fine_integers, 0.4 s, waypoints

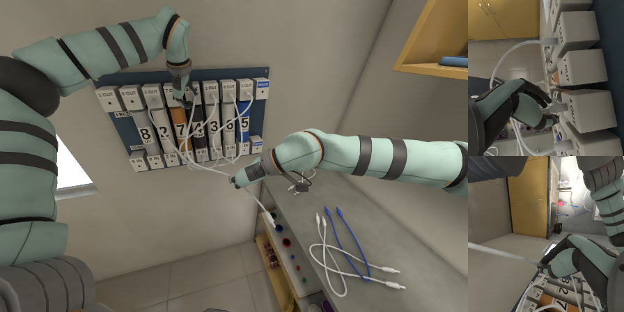R 386 134 1197, 44 49 -75, -74 67 0, 0, tips 8 35 104, 15 37 104, 6 38 53. L 565 359 1362, 82 -5 -57, 51 -37 77, 25, tips 13 -21 105, 18 -58 105, 3 -58 105. Base. Head 20 34. Camera 92 32 1512, 76 28 -58, 34 -94 -1
38644,13408,119746,-9979,22397,3783,0,844,3538,10368,1519,3741,10351,552,3820,5254,56451,35864,136197,19873,13032,10031,2466,1253,-2104,10450,1775,-5833,10543,335,-5827,10532,0,0,0,3496,5951

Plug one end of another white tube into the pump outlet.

41231,14146,116245,-9618,21654,4088,0,1597,6163,9137,2026,1422,8889,554,3822,5244,56268,35833,136310,19874,13026,10041,2534,1280,-2054,10464,1767,-5836,10524,340,-5817,10510,0,5,0,3496,5954
